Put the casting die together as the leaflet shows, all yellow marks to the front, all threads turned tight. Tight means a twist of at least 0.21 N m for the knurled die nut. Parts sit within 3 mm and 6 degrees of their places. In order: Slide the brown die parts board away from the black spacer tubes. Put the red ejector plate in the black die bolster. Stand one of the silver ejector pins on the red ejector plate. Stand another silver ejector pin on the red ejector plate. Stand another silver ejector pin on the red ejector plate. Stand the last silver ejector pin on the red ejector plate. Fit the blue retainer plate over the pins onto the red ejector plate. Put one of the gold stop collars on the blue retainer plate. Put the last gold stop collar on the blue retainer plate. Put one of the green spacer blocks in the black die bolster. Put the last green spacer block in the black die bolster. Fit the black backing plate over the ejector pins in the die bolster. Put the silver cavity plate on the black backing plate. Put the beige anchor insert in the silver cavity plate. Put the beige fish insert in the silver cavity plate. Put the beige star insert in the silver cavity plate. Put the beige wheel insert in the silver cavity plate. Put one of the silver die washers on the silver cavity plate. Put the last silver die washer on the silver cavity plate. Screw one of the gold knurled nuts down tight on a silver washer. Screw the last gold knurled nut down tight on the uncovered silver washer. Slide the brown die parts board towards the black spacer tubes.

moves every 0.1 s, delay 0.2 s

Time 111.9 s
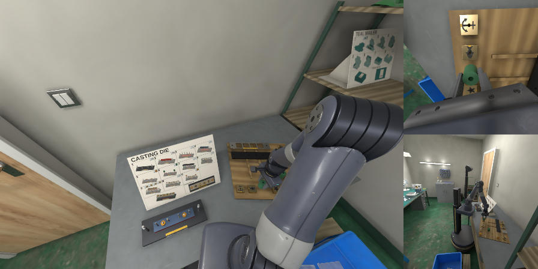C545 R575671329501600500475500597033e559538292 E509545

R435491490500501501500
R436492489
R435493487
R435493485
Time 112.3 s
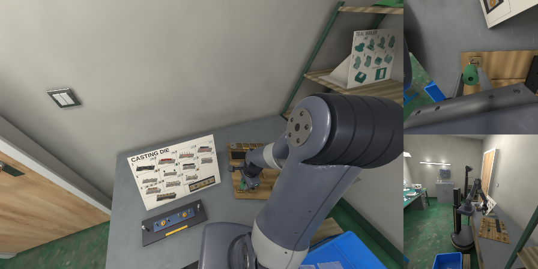C545 R548666325501600501476500597033e545533284 E509545

R435493483
R437492482499501501500
R437492481
R437493479
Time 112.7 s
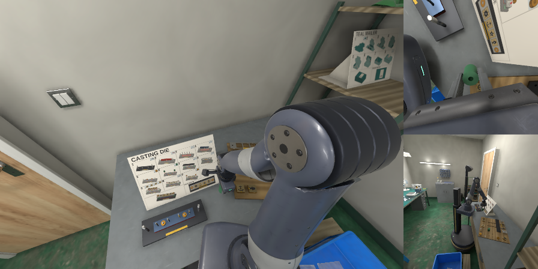C545 R520663318501600500476500597033e535531277 E509545

R437493477
R438492476
R439492474500501501500
R440493473
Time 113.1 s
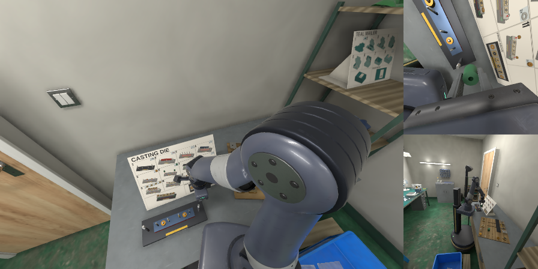C545 R493660308501600500476500597033e526532273 E509545

R441493472
R441492470
R443493469499501501500
R443494468
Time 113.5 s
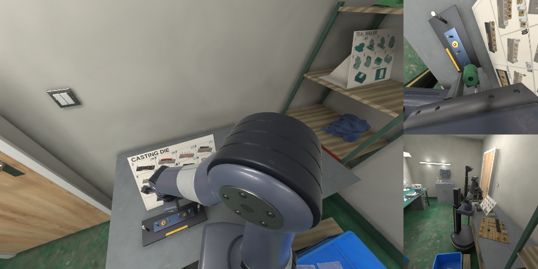C545 R467657296501600501477500597033e516534269 E509545

R447497470
R455501474
R471509484
R488515494
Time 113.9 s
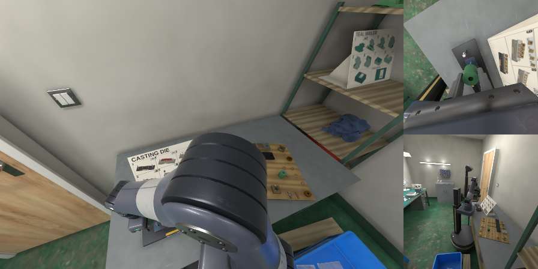C545 R445656283501600500478500598033e504539266 E509545

R497512499
R500506500
hold
hold
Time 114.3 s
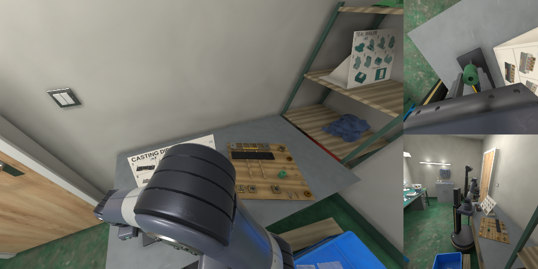C545 R442661281500600500478500598033e499541266 E509545

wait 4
R502498500
hold
hold
hold
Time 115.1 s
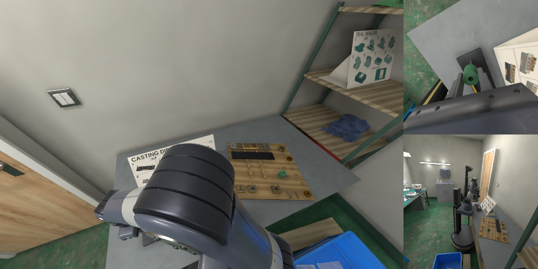C545 R442661281500600500478500598033e499541266 E509545

R500501501
R500504501
R501506501
R502507501
R502510501499500501500
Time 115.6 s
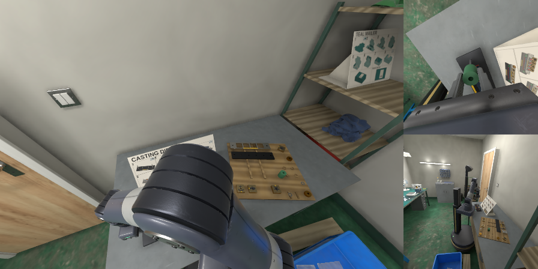C545 R442662281500600500478500598033e498542266 E509545

R502513503497500502500
R502511503
R502509503
R502505502
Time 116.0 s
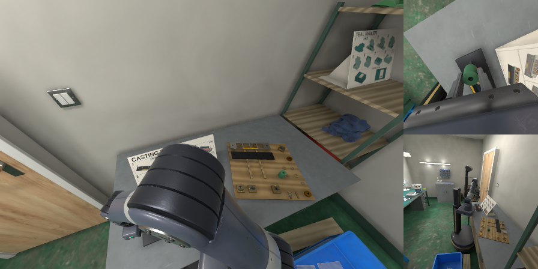C545 R442667282498600496478503598033e495544269 E509545

hold
hold
R501512501502500499500
R501524500504500498500
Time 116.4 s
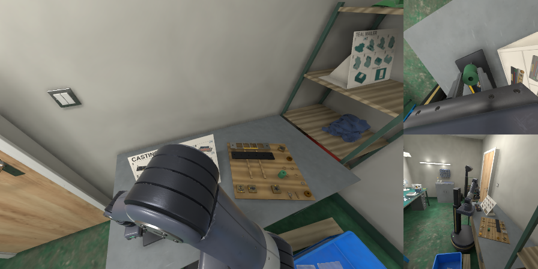C545 R442669282498600497478503598033e494545269 E509545

R501529500
R501527500
R501518500
R501508501
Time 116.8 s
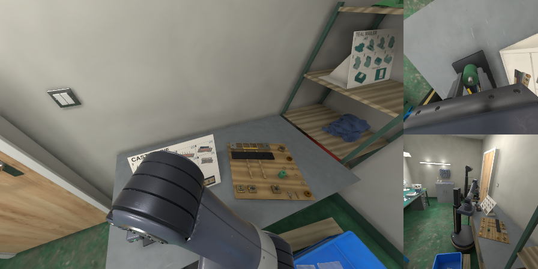C545 R442679281500600500478500598033e486551269 E509545

R501503501
hold
R501500500
hold
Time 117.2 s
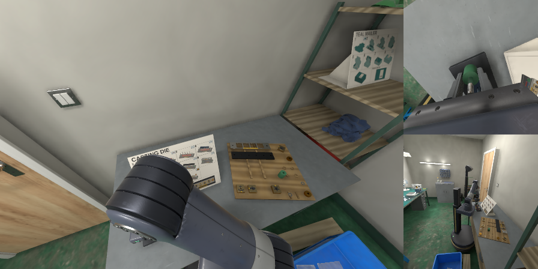C545 R442683282500600500478500598033e485552270 E509545

R501501500500500500510
R501501500500500500509
R501500500
hold
hold
